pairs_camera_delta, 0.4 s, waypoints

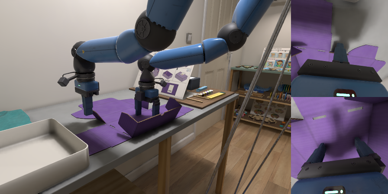R 5 81 781, 0 96 28, 70 20 -69, 93. L -221 57 697, -1 96 28, -69 -21 69, 0. Base. Camera 311, 0 -96 -28

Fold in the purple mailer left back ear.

R: position x=+3 y=+11 z=+3 rotation rx=+0.2 ry=-0.2 rz=+0.2 grip=+1 | L: position x=+43 y=-12 z=+42 rotation rx=-0.3 ry=-0.2 rz=-0.4 | base forward=+0 left=+0 turn_left=+0.0
